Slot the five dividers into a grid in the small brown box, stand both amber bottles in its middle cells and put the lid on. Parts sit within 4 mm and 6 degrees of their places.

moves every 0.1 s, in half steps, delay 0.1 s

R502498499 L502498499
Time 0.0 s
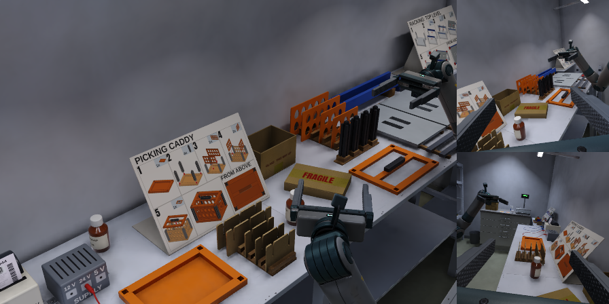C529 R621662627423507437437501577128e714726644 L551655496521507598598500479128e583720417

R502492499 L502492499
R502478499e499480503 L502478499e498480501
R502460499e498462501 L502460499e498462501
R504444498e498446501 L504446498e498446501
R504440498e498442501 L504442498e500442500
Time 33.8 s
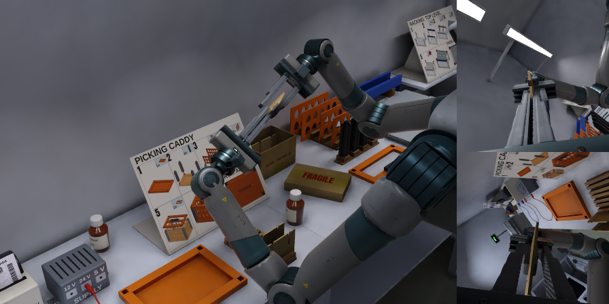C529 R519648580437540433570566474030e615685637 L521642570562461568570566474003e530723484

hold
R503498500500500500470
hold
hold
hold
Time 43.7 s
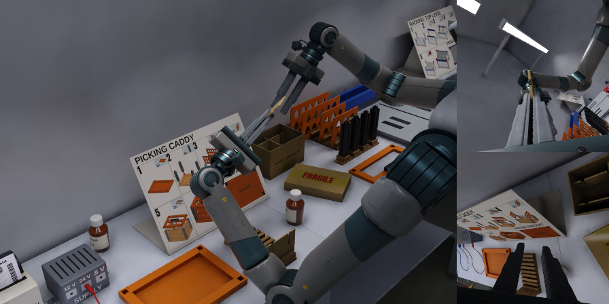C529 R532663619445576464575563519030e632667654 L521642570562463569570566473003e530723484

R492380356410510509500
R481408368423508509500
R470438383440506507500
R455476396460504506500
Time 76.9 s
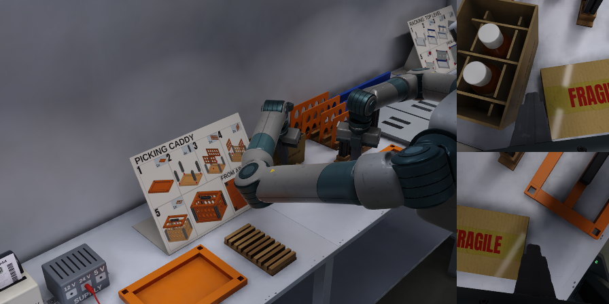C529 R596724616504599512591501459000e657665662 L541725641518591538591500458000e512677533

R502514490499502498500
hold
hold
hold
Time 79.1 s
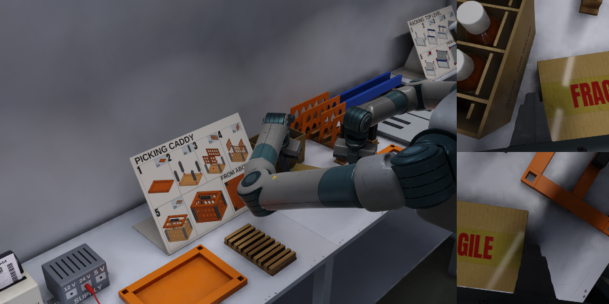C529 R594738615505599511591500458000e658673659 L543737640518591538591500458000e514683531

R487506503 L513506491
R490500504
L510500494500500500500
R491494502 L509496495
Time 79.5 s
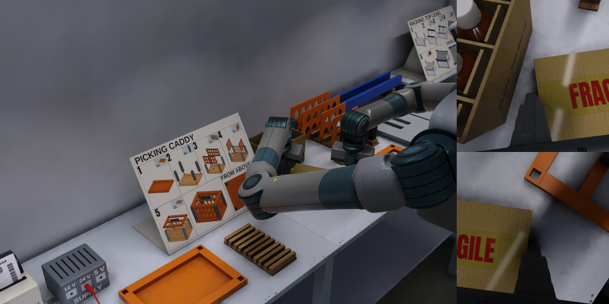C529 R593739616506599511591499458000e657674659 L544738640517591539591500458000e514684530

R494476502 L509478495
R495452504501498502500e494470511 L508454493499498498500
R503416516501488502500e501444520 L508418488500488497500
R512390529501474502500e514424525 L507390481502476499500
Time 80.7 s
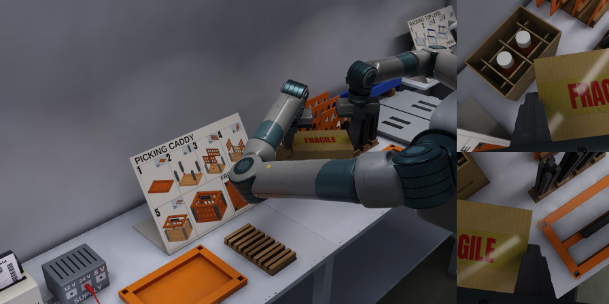C529 R594704638501599515600498507000e669644667 L540703636497589545600500507000e509670533

R419484639506446500500 L456490544503448497500
R414490641506446500500 L454496548504448499500
R408494641507446502500e459492499 L457500551504448499500
R405496641505446503500e448488498 L458500552506446498500
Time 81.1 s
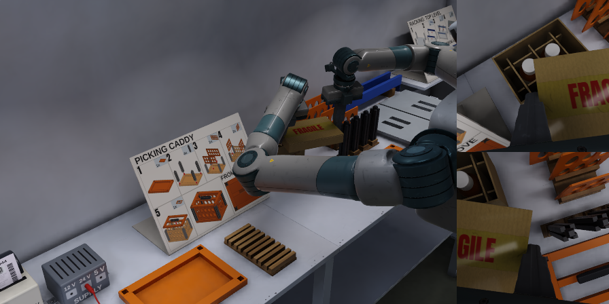C529 R583702660498599515594497535000e667643667 L532702642485589543594499535000e513669538

R403496638505446503500 L462500554506448498500
R405494628505448503500 L467500553504450499500
R419494605505456503500 L476500545504458499500
R437494576505468503500 L485498534504468499500
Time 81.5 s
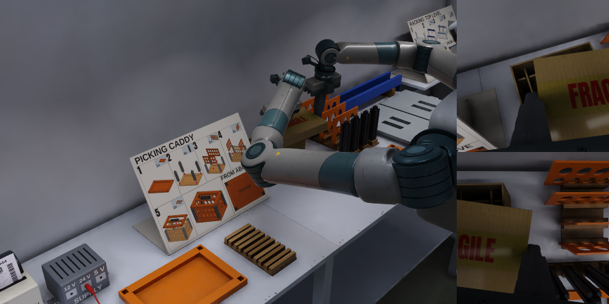C529 R569702682494599515580496559000e657641666 L525703651474588539580497560000e519667546

R459494544504480505500 L493496519
L499494508503490500500
R487494503503494503500 L503494503
hold
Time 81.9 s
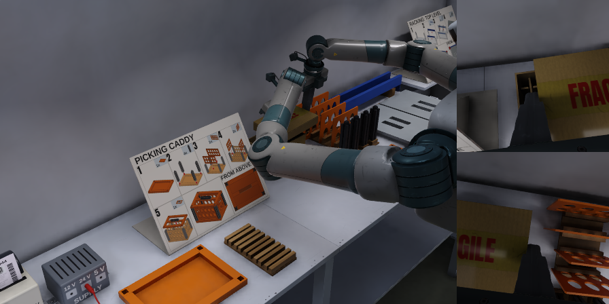C529 R563702690491598516573496568000e653641665 L523703654470588537573496568000e522666549

hold
hold
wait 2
R488498484 L499498493
R479500476 L488500484
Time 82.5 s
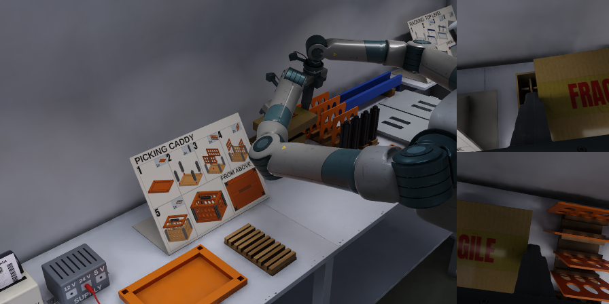C529 R563702690491598516573495568000e653641665 L523703654469588537573496569000e522666549

R463506461 L471506470
R448510450 L459510459502502499500
R448512447498502501500 L458512457
R456512456 L466512464
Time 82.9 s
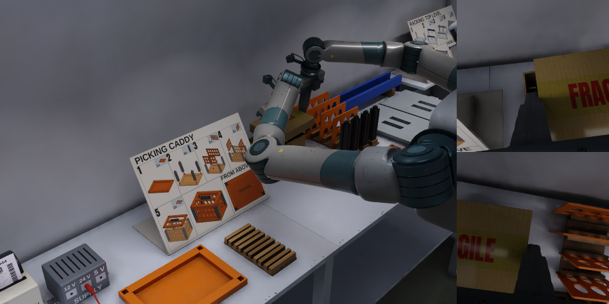C529 R558704686491598517573495568000e648642664 L518705650469588537573496569000e517668543

R472512468 L480512477
R484514479 L492512488
R491516487 L502514496
R493516492 L503516500
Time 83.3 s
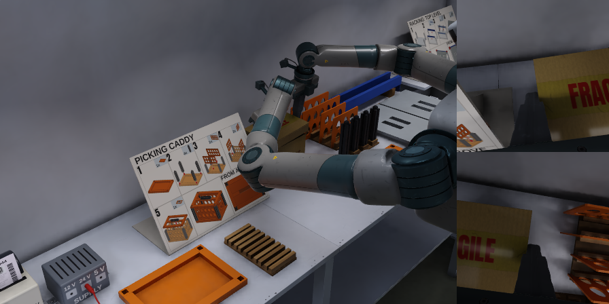C529 R554706682491598516574495568000e645643663 L514707646470588537573496568000e515670540

R495512497 L504512505
R494506502 L504508510
R497504505 L506504513499502498500
R497506505497500500500 L506502513496502498500
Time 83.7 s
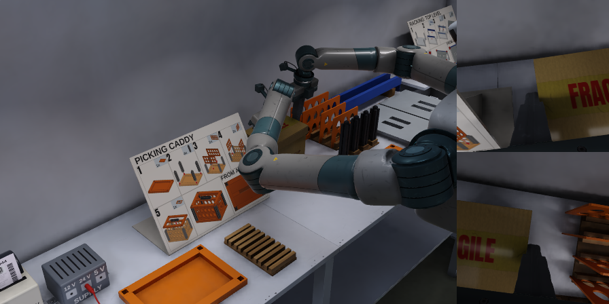C529 R554709683491598516574495568000e645644663 L514710647470588537573496568000e515670541

R497512503493500501500 L506502510493502498500
R496516501490498501500 L507504508490500498500
R496522498489500499500 L507510505490500498500
R496524495490500501500 L505516503493500498500
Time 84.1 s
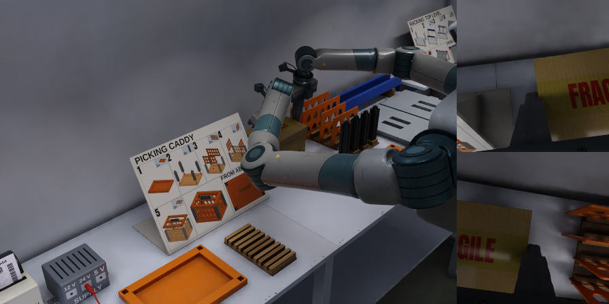C529 R554711684492599513573498568000e644646663 L514711648470589533573499568000e518668544

R496528493 L506524500496502498500
R496528493 L506528500
R496526490 L506526498
R496520490 L506520498
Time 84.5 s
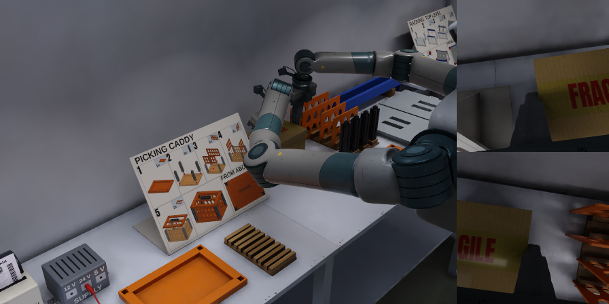C529 R554716684492599509574500568000e644648663 L514715648471591531573500568000e519670544

L506512498
R496502493500498500500
hold
hold
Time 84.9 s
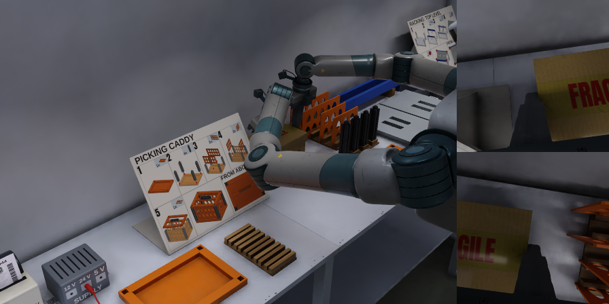C529 R554718684492599509574500568000e644649662 L514717648471591531573500568000e519670544

hold
R496498493498500501500 L506500500
R498498494 L503500497
R500498497 L500498494
R504492502 L496494493
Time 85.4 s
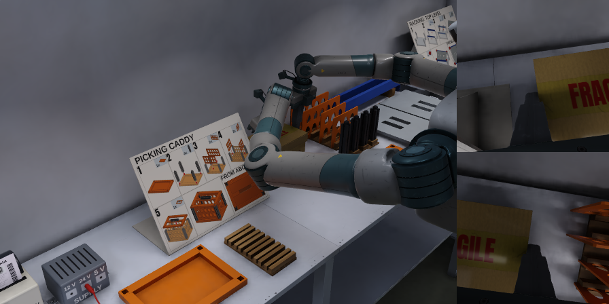C529 R554718684492599509573500568000e644649662 L513717648471591531573500568000e519671544

R505468503 L494470490
R510438502 L495440488
R519410489 L509410479
R535396473 L525396468
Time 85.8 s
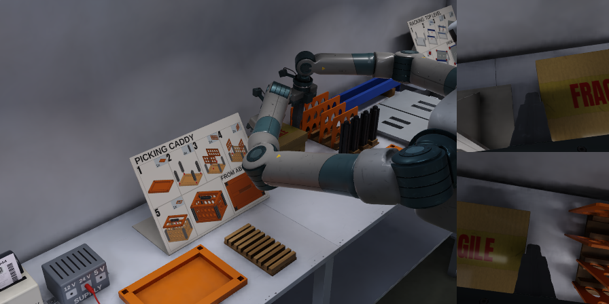C529 R555713685491599509573500568000e645646663 L513712647471591531574500568000e516668543

R556394451 L549394447
R571400433500500500540 L568400432500498500540e471452488
R571420433499500498540 L570420431497500500540e470446487
R559440443499500498540 L558440442497500500540e474442491
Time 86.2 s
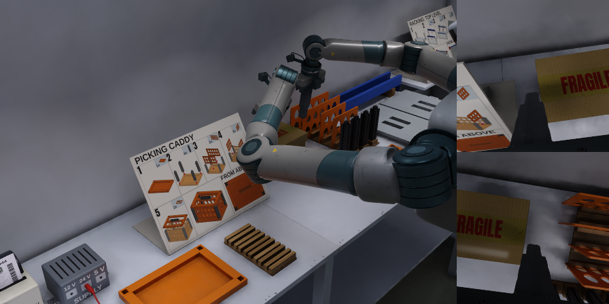C529 R563697678491599509573500568019e655639666 L520696640471590532573499568025e512661541

R538464464499500498516 L535466461e482460492
R520482480 L517484477
L506494489
hold
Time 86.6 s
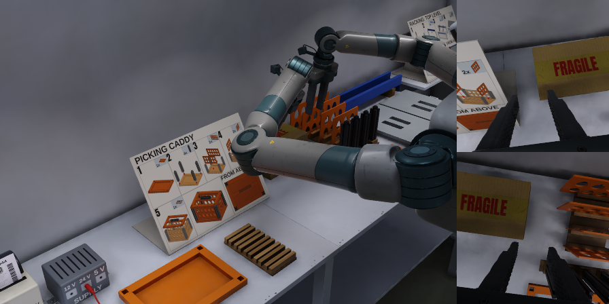C529 R569692673491599509573500568050e659638666 L526691634471590531574500568050e510656540

hold
hold
hold
hold
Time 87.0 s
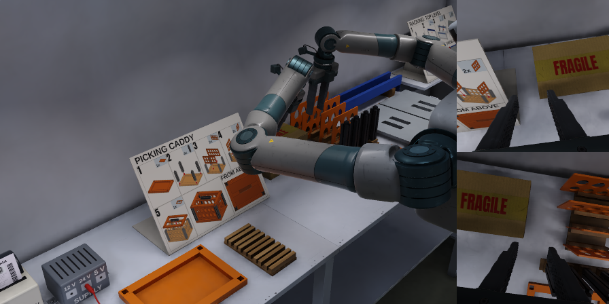C529 R569692673491599509573500568050e659638666 L526690634471591531574500568050e510655540

hold
hold
hold
hold
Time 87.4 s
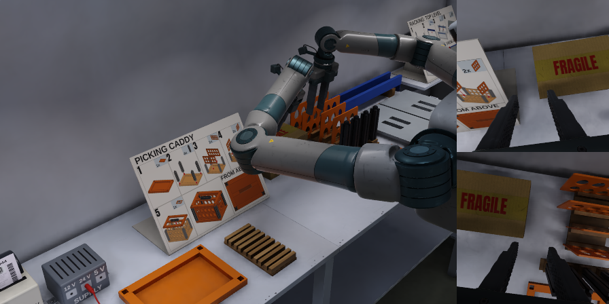C529 R569692673492599509573500568050e659638666 L526691634471591531574500568050e510655540

hold
hold
hold
hold
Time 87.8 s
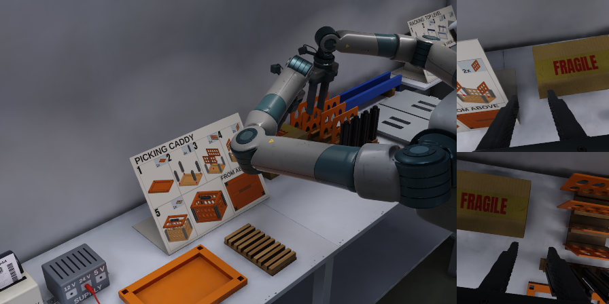C529 R569692673492599509573500568050e659638666 L526691634471591531574500568050e510655540

done
